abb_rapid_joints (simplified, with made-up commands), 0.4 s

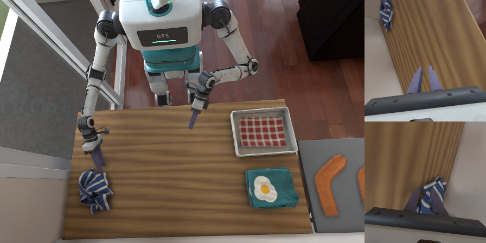R joints 14 33 -2 87 39 -50 -96, 625 -406 842, 76 7 -64, 64 5 76, 35. L joints 23 34 -40 133 28 -86 -52, 447 93 925, 56 -31 -77, -74 24 -63, 20. Torso joints 397. Base. Camera 735 101 1899, -30 -5 -95, 4 100 -7
T_ROB_R: MoveAbsJ [13.5,33.3,-1.6,86.9,38.7,-50.4,-96.5], v10, fine, tool0;
T_ROB_R: g_MoveTo 34.9;
T_ROB_L: MoveAbsJ [23.4,33.9,-39.9,133.1,27.7,-86.1,-52.4], v10, fine, tool0;
T_ROB_L: g_MoveTo 20.4;
Set_torso [396.6];
Set_base [0.0,0.0,0.0];

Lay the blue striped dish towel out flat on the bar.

T_ROB_R: MoveAbsJ [12.1,31.9,-0.4,88.1,34.0,-48.6,-93.2], v20, fine, tool0;
T_ROB_R: g_MoveTo 39.9;
Set_base [0.1,0.0,0.0];
